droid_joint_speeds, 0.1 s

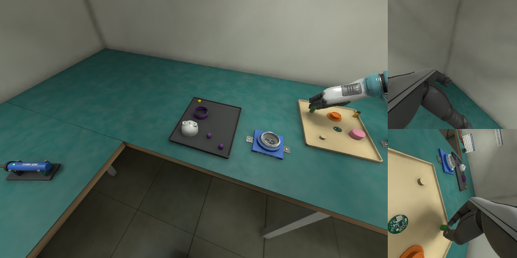R joints 95 47 -74 43 124 -73 -115, 692 -387 37, 49 4 -87, -5 100 2, 2, tips 16 34 124, 16 58 125, 6 44 71. L joints 153 42 -84 117 74 -98 143, 531 153 432, 69 -45 -56, -57 -82 -4, 96, tips 15 12 123, 21 -106 124, 4 -106 125. Torso joints 157. Base. Camera 216 8 406, 66 7 -75, 10 -99 0

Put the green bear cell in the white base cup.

[0.07, 0.14, 0.03, 0.39, -0.04, -0.07, 0.17, 1.00, 0.000, 0.000, 0.000, 0.000, 0.000, 0.000, 0.000, 0.000, 0.000, -0.01, 0.00, 0.00, -0.01, -0.01, 0.01, 0.00, 0.00, 0.000, 0.000, 0.000, 0.000, 0.000, 0.000, 0.000, 0.000, 0.000, 0.000, 0.000, 0.000, 0.00]
